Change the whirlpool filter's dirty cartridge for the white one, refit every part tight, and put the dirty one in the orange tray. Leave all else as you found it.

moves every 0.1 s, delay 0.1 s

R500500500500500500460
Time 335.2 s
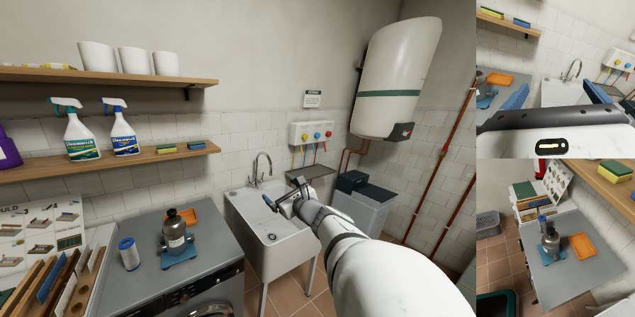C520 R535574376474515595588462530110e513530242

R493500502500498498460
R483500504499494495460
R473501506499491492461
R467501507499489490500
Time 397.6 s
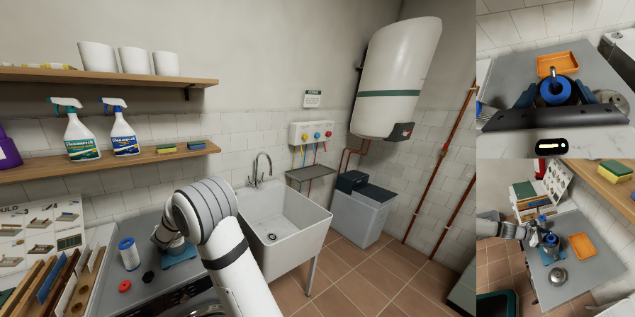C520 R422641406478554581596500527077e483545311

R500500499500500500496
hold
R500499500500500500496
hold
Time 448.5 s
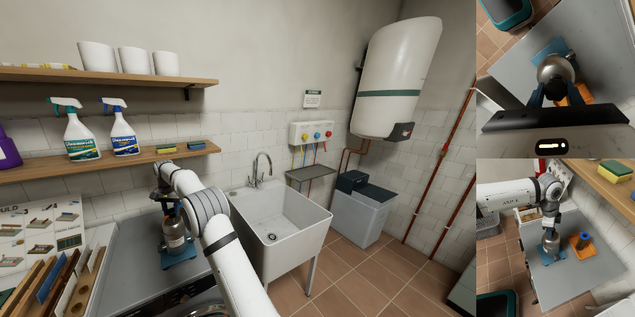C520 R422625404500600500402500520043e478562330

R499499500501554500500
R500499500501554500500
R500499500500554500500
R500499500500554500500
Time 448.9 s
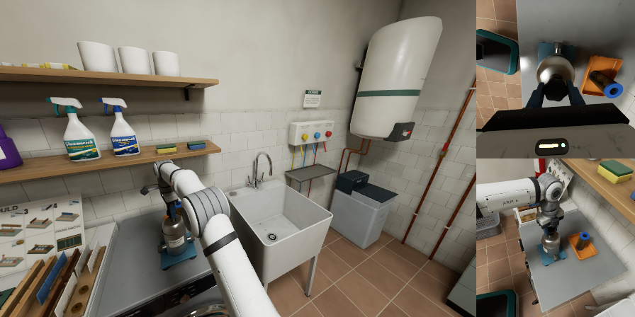C520 R422625404500600500447500585043e478561330

R500499500501554500500
R500499500500554500500
R500499500500555500500
R500499500500551500500
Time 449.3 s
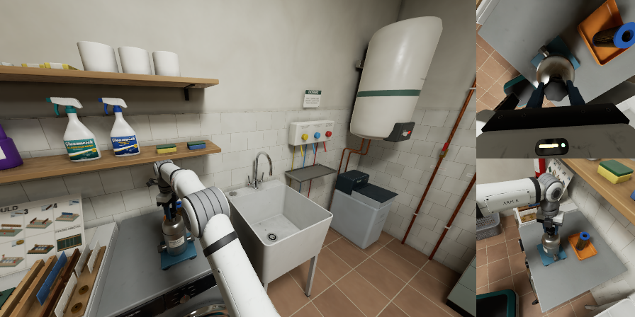C520 R422625404500600500526500596043e478562330

R500499500500531500500
R500499499500511500500
hold
hold
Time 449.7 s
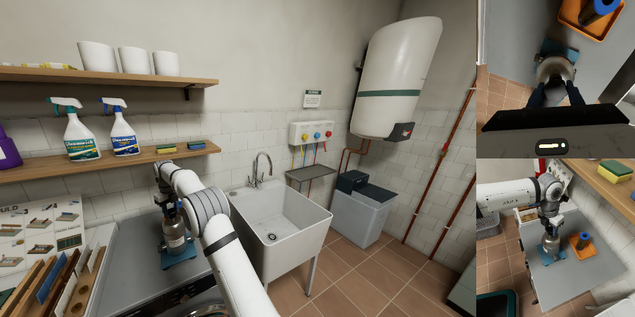C520 R422625404500600500561500579043e478561330

hold
hold
R500499499500500500510
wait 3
R500500500
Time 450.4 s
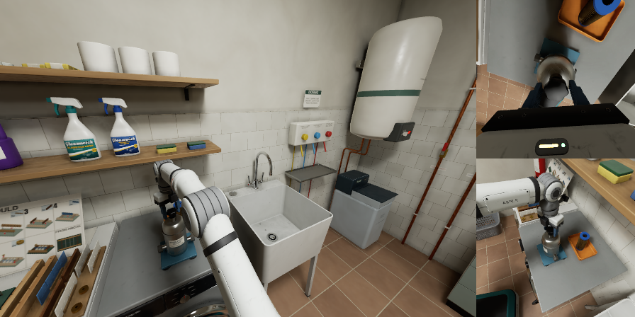C520 R422625404500600500561500579053e478561330

hold
R500500500500488500500
R500500500500466500500
R500500500500451500500
R500500500500446500500
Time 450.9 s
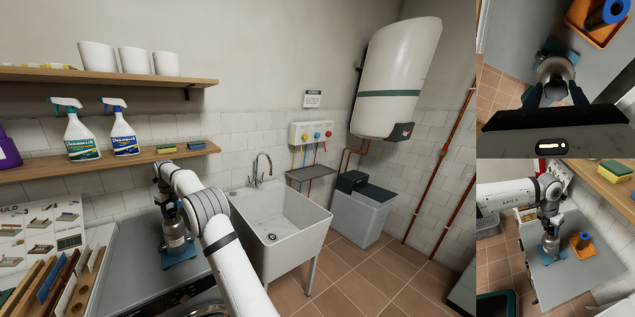C520 R422625404500600500540500591053e478562330

R500499500500446500500
R501499500500446500500
R501500500500446500500
R500500500500446500500
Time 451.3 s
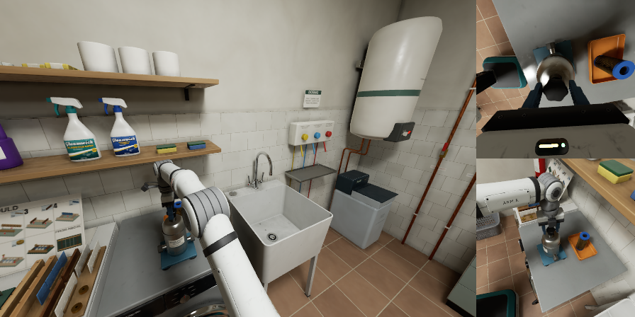C520 R422625404500600500461500592053e478562330

R500500500500446500500
R500500500500446500500
R500499500500446500500
R500499499501446500500
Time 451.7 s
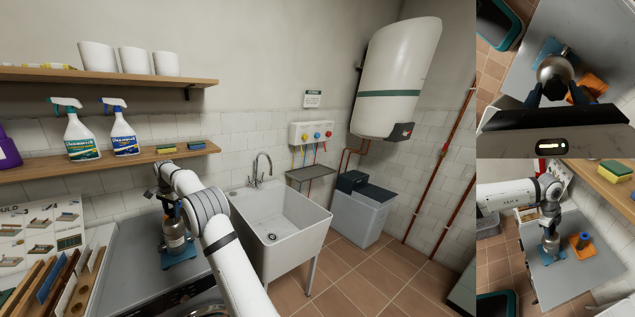C520 R422625404500600500406500534053e478562330

R500500499501446500500
R500500499500445500500
R500500500500446499500
R500500501500446499500
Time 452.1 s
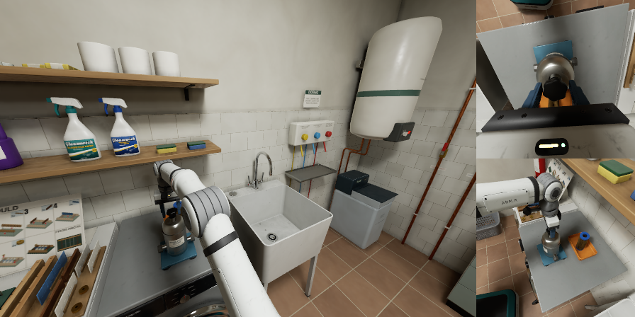C519 R422625404499600500411500454053e479561330

R500500500500446500500
R501500500500446500500
R501499500500446500500
R500499499500446500500
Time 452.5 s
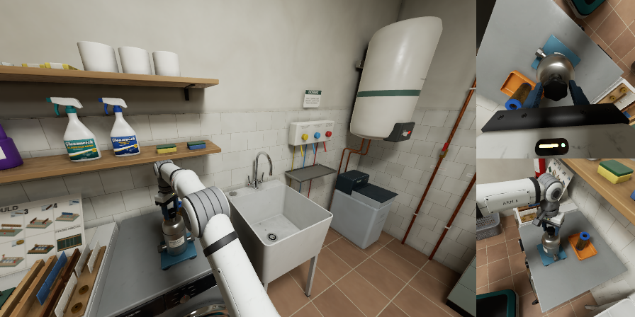C520 R422625404500600500473500404053e478561330

R500500500501446500500
R500500500501446500500
R500499499500446499500
R500500499500446499500
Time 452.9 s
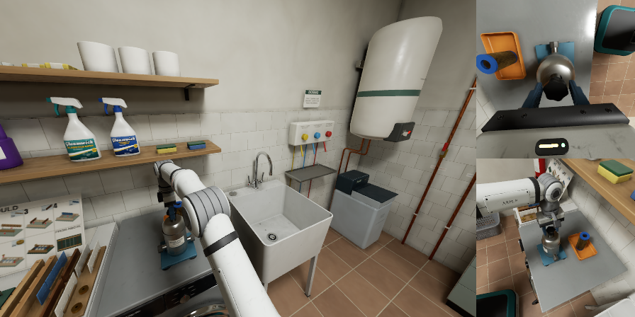C520 R422625404500600500561500421053e478561330

R500500500500446500500
R500499500500446500500
R500499500500446500500
R500500500500445500500
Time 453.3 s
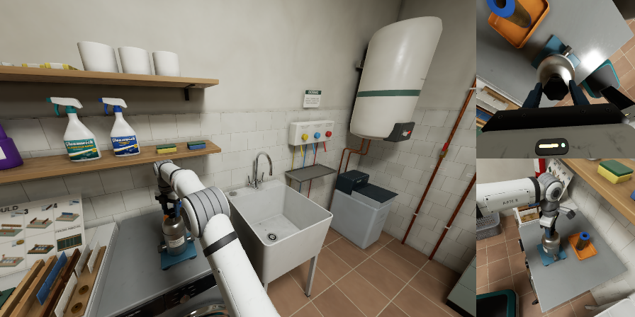C520 R422625404500600500598500480053e478562330

R500500500500458500500
R500500500500480500500
hold
hold
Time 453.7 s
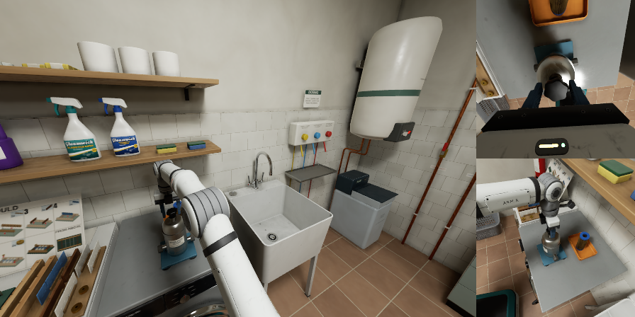C520 R422625404500600500592500538053e478562330

R500499500500500501460
R500499500500500501460
R501499500500501500460
R500500499500500500460
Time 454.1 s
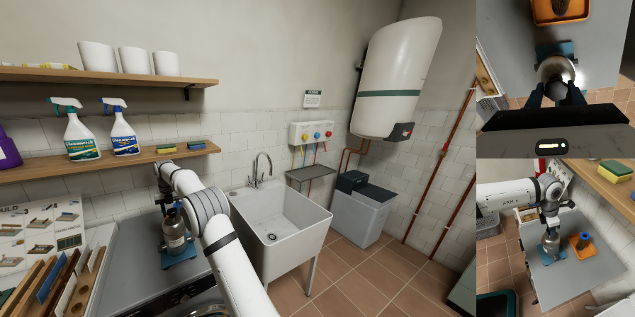C520 R422625404500600500592500539044e479562330

R500500499500504500490
R500500499500523500490
R500500499500543500490
R500500499500552500500
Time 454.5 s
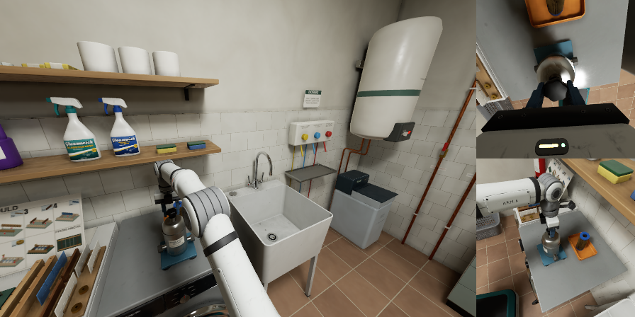C520 R422625404500600500597500524043e479561330

R499500499500554500500
R499500499500555500500
R499500499500555500500
R499500499500554500500
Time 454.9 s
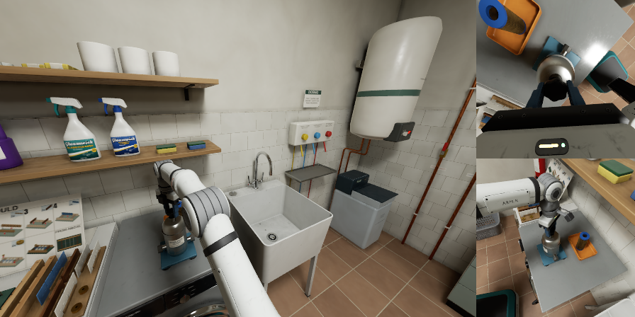C520 R422625404500600500579500438043e478561330

R499500499500554500500
R499500499500554501500
R499500499500554501500
R499500500500554501500
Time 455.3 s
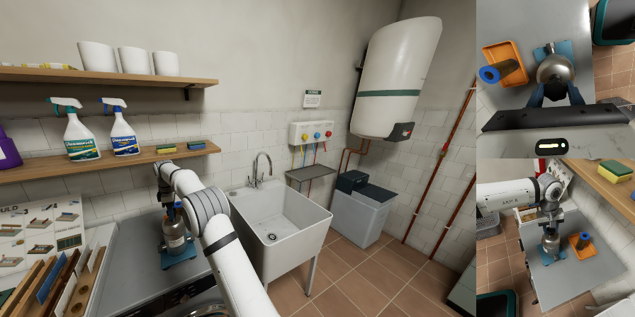C520 R422625404500600500519500402043e478561329

R499500500500554501500
R499500500500554501500
R499500500500554501500
R499500500500554501500
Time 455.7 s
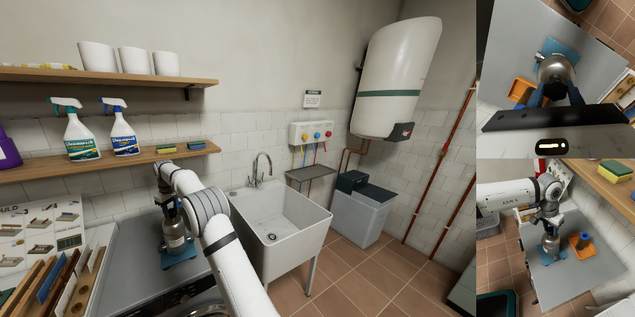C520 R422625404500600500441500419043e478561330

R499500500500555501500
R499500500500555501500
R499500500500554501500
R499500500501554501500
